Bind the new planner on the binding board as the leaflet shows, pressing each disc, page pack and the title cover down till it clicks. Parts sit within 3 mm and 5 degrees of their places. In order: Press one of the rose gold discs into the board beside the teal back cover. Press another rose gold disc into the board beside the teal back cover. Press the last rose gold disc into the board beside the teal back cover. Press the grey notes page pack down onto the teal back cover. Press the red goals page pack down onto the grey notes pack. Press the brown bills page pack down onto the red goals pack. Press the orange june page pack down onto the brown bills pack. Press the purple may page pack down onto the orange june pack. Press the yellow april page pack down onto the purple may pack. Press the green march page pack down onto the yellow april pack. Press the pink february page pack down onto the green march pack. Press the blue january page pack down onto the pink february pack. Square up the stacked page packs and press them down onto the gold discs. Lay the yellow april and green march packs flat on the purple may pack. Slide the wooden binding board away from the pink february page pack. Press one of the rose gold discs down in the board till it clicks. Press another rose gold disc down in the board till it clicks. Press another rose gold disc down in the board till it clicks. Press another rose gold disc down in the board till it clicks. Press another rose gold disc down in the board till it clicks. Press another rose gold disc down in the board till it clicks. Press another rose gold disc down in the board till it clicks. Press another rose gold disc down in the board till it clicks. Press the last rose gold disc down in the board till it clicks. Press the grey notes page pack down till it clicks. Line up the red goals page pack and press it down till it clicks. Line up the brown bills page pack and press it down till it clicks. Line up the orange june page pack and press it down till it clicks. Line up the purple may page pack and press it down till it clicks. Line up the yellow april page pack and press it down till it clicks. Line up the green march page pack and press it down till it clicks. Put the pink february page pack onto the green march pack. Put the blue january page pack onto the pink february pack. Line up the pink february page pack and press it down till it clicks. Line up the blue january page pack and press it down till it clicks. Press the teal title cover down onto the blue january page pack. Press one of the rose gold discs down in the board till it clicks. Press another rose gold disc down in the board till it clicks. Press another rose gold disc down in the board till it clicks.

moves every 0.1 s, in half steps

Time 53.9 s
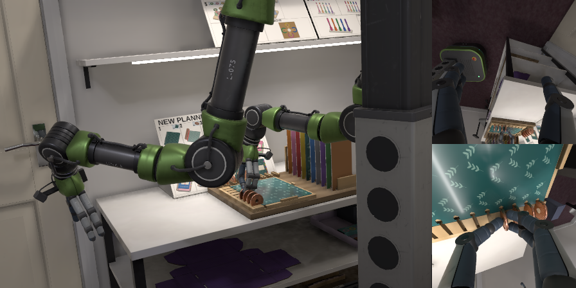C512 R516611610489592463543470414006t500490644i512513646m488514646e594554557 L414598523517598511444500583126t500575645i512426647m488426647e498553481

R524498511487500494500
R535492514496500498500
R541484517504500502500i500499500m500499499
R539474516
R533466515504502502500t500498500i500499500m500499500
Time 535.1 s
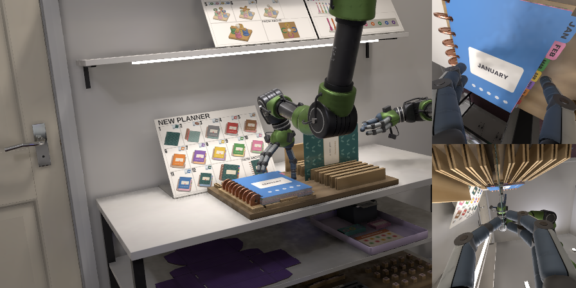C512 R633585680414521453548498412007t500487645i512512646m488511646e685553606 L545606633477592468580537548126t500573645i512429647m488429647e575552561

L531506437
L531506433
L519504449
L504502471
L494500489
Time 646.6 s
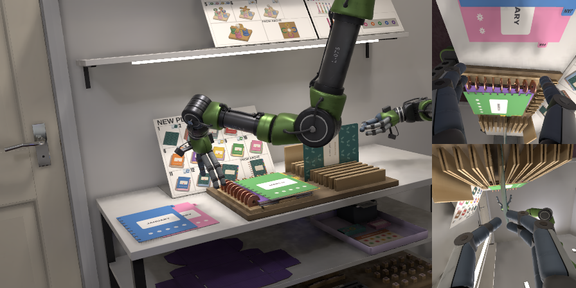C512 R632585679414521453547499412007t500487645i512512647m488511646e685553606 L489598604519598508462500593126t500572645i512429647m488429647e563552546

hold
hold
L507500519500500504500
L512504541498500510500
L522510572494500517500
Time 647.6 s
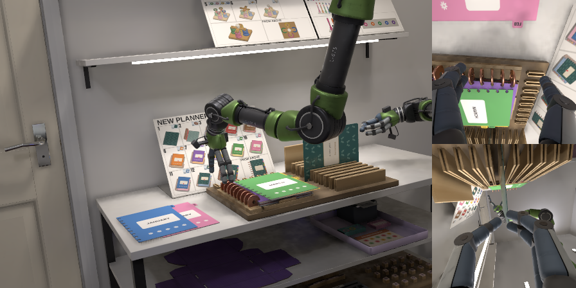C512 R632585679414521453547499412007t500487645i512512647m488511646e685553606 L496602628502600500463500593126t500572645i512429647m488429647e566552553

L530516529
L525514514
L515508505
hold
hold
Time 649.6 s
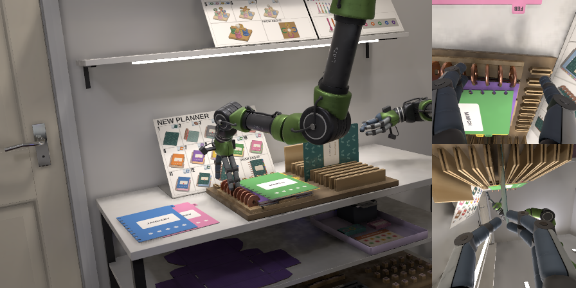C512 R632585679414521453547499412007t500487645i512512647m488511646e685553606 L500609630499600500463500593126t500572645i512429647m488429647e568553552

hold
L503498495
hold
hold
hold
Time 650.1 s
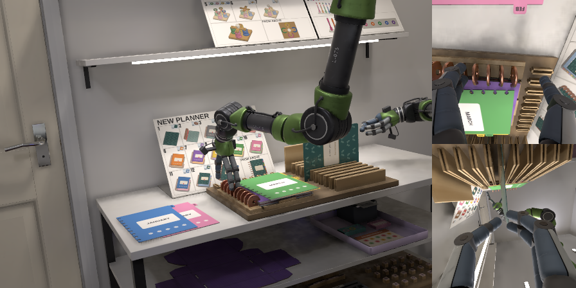C512 R632585679414521453547499412007t500487645i512512647m488511646e685553606 L501608630499600500463500593126t500572645i512429647m488429647e569553552

hold
L499502502501502498500
L499504506
L499510506
L501514503
L504516500
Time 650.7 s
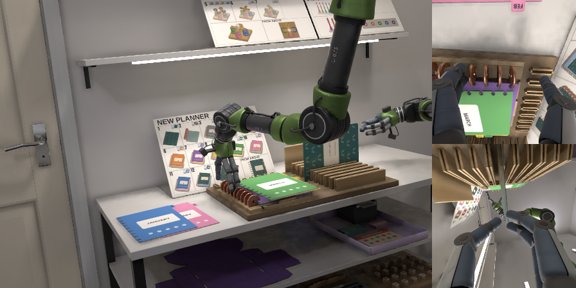C512 R632585679414521453547499412007t500487645i512512647m488511646e685553606 L501610631500600500463500593126t500572645i512429647m488429647e568553553

L508512502
L511506501
L510500502
L508498502
L508498502
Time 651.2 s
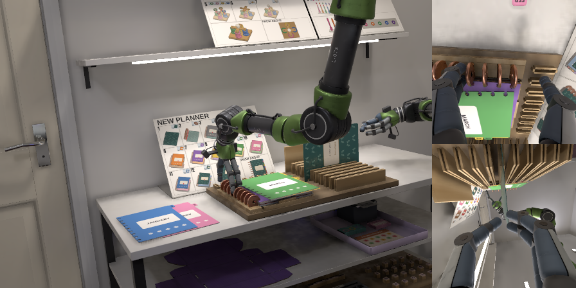C512 R632585679414521453547499412007t500487645i512512647m488511646e685553606 L502612631500600500463500593126t500572645i512429647m488429647e569553553

hold
hold
hold
L506500501m500499500
L508500502
hold
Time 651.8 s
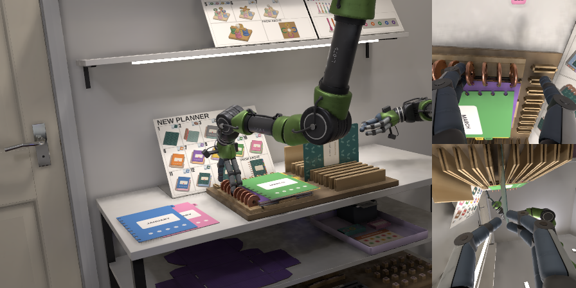C512 R632585679414521453547499412007t500487645i512512647m488511646e685553606 L502612632500600500464500593126t500572645i512429647m488429647e569553553

hold
hold
R528498493t500495500i500504500m500505500 L502500496
R551498484t500490500i500509500m500510500 L498500495
R572490454 L494498493
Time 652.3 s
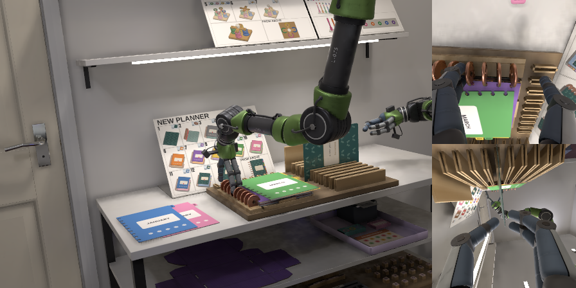C512 R637585678414521454547499412019t500481645i512517647m488517646e686554605 L502612632500600500464500593126t500572645i512429647m488429647e569553553

R572476425498500504500 L492496494
R543448416491504514500
R506424426486508526500 L495498496
R470414440486512535500
R449414448490514541500
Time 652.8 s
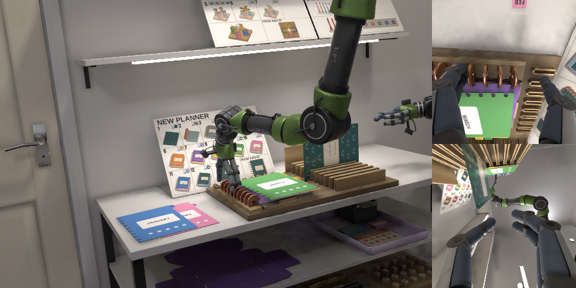C512 R641572663410506458542500409027t500477645i512521647m488521646e685556588 L501611631500600500463500593126t500572645i512429647m488428647e568553553

R434422452489516543500
R423428451487520542500
R413440449481522537500
R405450448476524533500
R403464447469526525500
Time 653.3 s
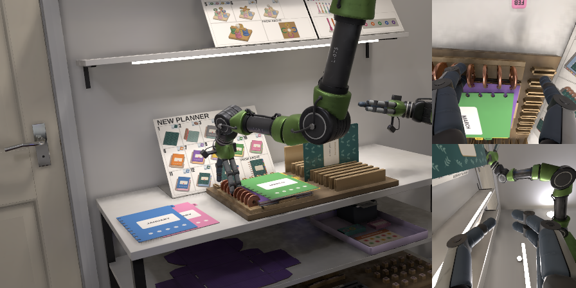C512 R623558653407476473529499404027t500477645i512521647m488521646e685555569 L501611631500600500463500593126t500572645i512429647m488428647e568553553

R406478446463526518500
R415494445459524508500
R424506445457522502500
R436518448458522496500
R445524448458522492500
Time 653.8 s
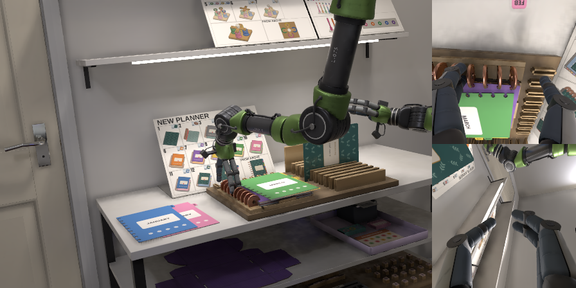C512 R606557643405467498512471405027t500477645i512521647m488521646e699550554 L501611631500600500463500593126t500572645i512429647m488428647e568553553

R454530452459522488500
R461534456460520486500
R468536463463520485500
R477534469466520487500
R479532475466522487500
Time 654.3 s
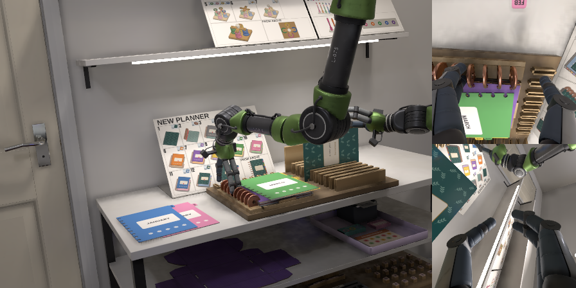C512 R598564635404479520495445417027t500477645i512521647m488521646e716546558 L501611631500600500463500593126t500572645i512429647m488428647e568553553

R478534477466524487500
R475538478464524488500
R473540481462524487500
R471540482461524489500
R468542483459524488500
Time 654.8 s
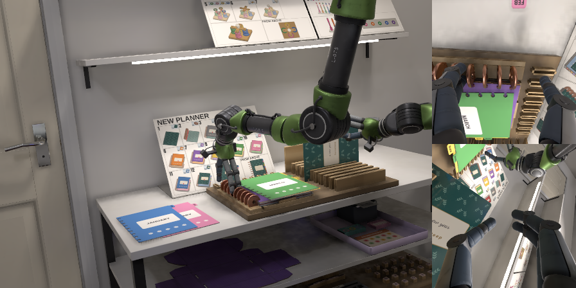C512 R592573632408495540476426437027t500477645i512521647m488521646e721548572 L501611631500600500463500593126t500572645i512429647m488428647e568553553

R464542483459522488500
R460542482459520488500
R457542483459518490500
R456542482459518490500
R453540483456516491500
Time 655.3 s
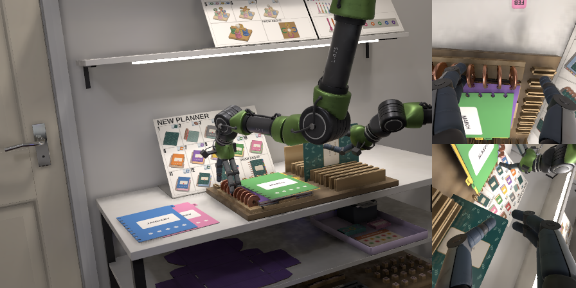C512 R583583629416516552463413466027t500477645i512521647m488521646e710552580 L501611631500600500463500593126t500572645i512429647m488428647e568553553

R451538482456516491500
R453536483455514493500
R456534486455512493500
R459532488453510492500
R462530491453508492500
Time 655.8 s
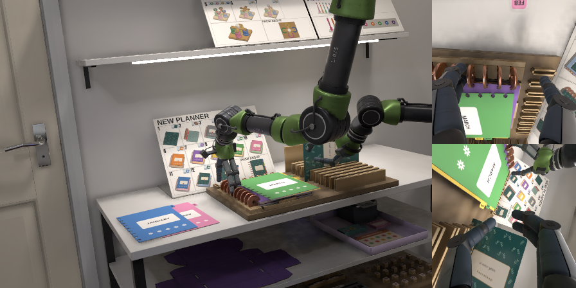C512 R574591626422538550456410501027t500477645i512521647m488521646e696555582 L501611631500600500463500593126t500572645i512429647m488428647e568553553

R470530493453508492500
R480532495453506492500
R489528495462506491500
hold
hold
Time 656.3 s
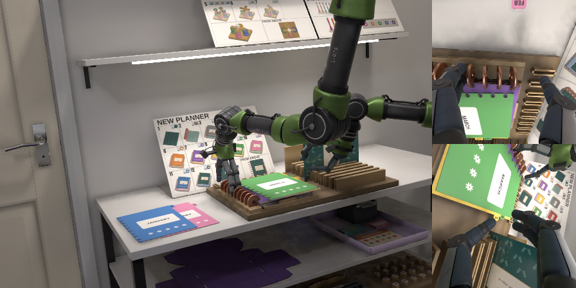C512 R570597625427554541452416526027t500477645i512521647m488521646e686556584 L501612631500600500463500593126t500572645i512429647m488428647e568553553

hold
hold
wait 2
R501516503499500502500
R497534505
R497554507
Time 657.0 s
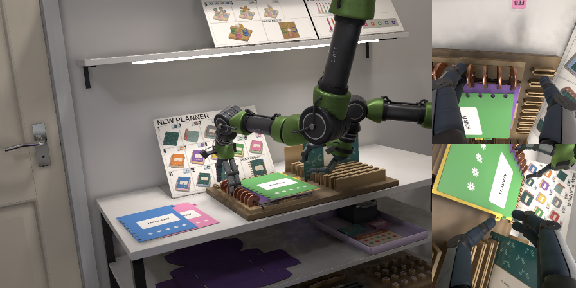C512 R570600625427554541453416527027t500477645i512521647m488521646e685556584 L501612631500600500463500593126t500572645i512429647m488428647e568553553

R495560506
R496558505
R496546505
R492532503
R485518504
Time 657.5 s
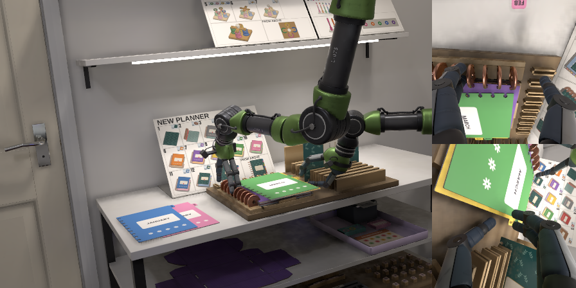C512 R568611627427554541453416527027t500477645i512521647m488521646e683556585 L501611631500600500463500593126t500572645i512429647m488428647e568553553

R478508505
R473500505
R475500506
R478498505
hold
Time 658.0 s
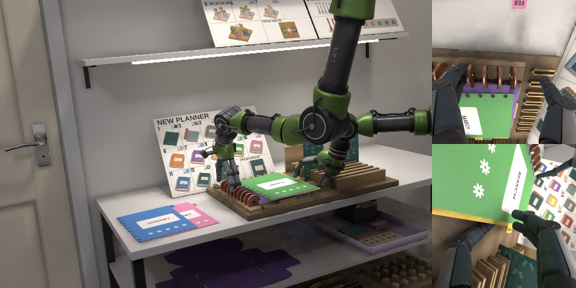C512 R563612628427554541453416527027t500477645i512521647m488521646e678556586 L501612631500600500463500593126t500572645i512429647m488428647e568553553

hold
hold
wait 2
R496500500
R488500501
R486498502
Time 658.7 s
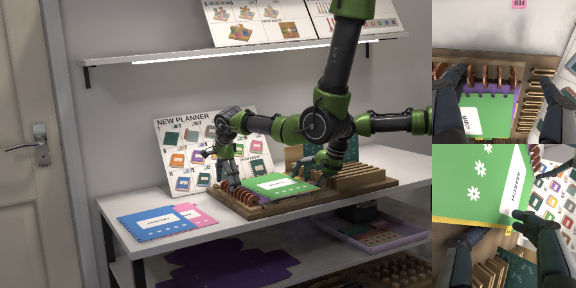C512 R561612628427554541453416527027t500477645i512521647m488521646e676555587 L501611631500600500463500593126t500572645i512429647m488428647e568553553

R487498500
R492494498
R495492497
R497490497
R497490497
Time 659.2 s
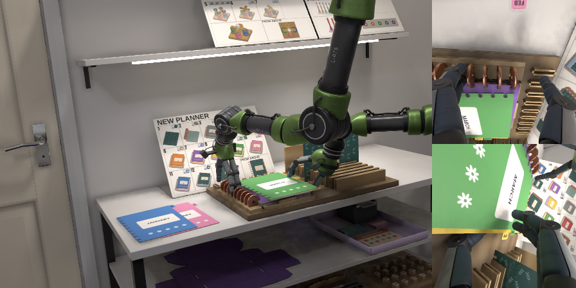C512 R559612629427554541453416527027t500477645i512521647m488521646e674555587 L501611631500600500463500593126t500572645i512429647m488428647e568553553

R497490497t500501500
hold
R499490497t500503500
R499490497t500504500
hold
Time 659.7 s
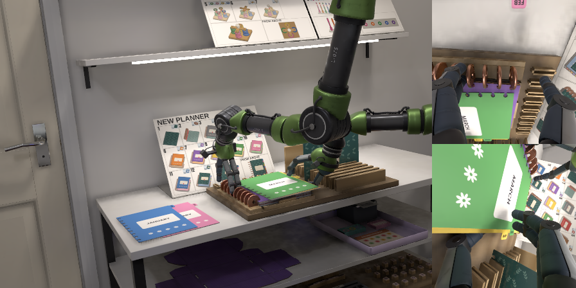C512 R559610628427554541453416527029t500475646i512521647m488521646e674555587 L501611631500600500463500593126t500572645i512429647m488428647e568553553

Rt500505499
Rt500504499
Rt500504499
hold
Rt500503499
R503498499
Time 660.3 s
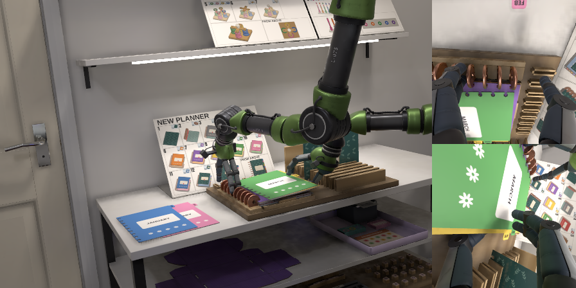C512 R558610628427554541453416527026t500479646i512521647m488521646e674555587 L501612631500600500463500593126t500572645i512429647m488428647e568553553

R504498500
R508498502
R510498502t500501499
R510498502
R508498502
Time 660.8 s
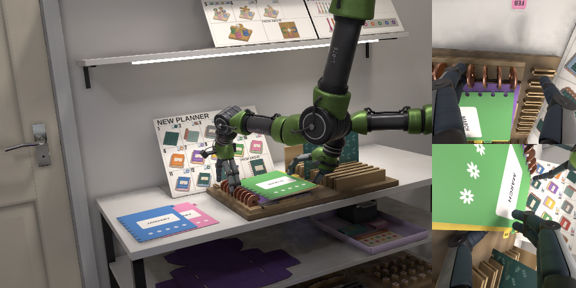C512 R559610629427554541453416527025t500479645i512521647m488521646e675555587 L501612631500600500463500593126t500572645i512429647m488428647e568553553

R506498501
Rt500501500
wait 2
Rt500501500
hold
R504502500
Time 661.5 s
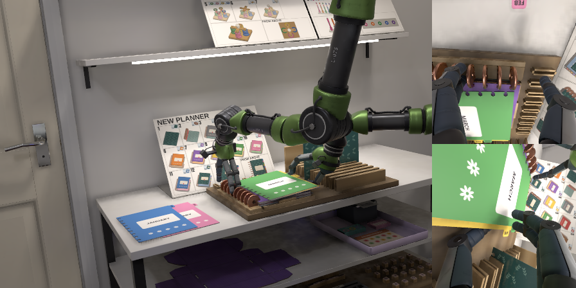C512 R560610629427554541453416527026t500478645i512521647m488521646e675555587 L501612631500600500463500593126t500572645i512429647m488428647e568553553

R504508500t500501500
R504512500
R503514499t500500499
R499508497t500499500
R495502496
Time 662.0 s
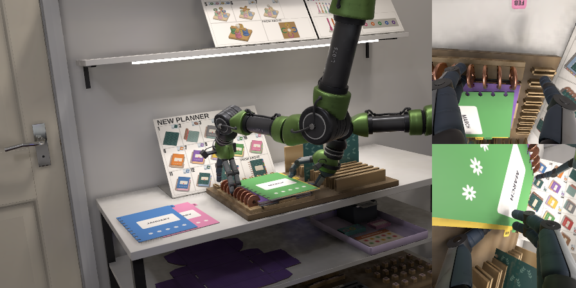C512 R560612629427554541453416527026t500478645i512521647m488521646e675555587 L501611631500600500463500593126t500572645i512429647m488428647e568553553

R494496495
R495492496
R495490496
R497490497
R495490497t500501500
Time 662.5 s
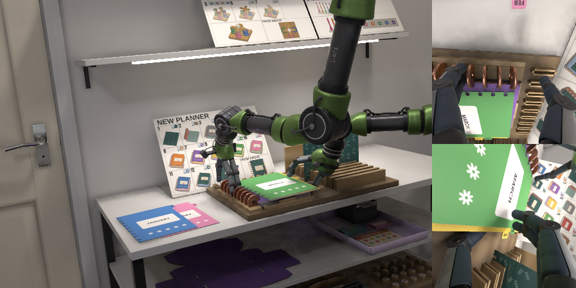C512 R559611628427554541453416527028t500476646i512521647m488521646e674555587 L501612631500600500463500593126t500572645i512429647m488428647e568553553

R495490497
R495490497
R495490496t500504499
R495490496t500505499
R495490496t500506499
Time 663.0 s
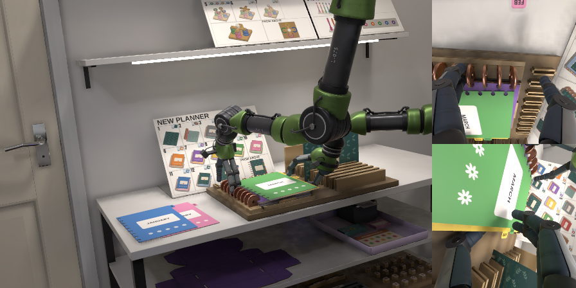C512 R559610628427555541452416527030t500474646i512521647m488521646e674555587 L501611631500600500463500593126t500572645i512429647m488428647e568553553

Rt500507498 L504500500
Rt500508498 L506500501
L508500502
Rt500506499 L508500502
L510498502
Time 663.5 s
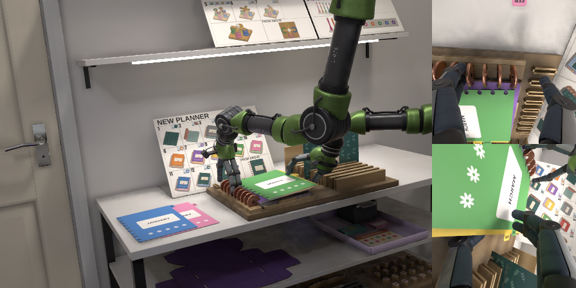C512 R558610628427554541453416527024t500480645i512521647m488521646e673555587 L502612631500600500463500593126t500572645i512429647m488428647e569553553

L510498502m500501500
hold
Rt500501499
Rt500501500
Rt500501500
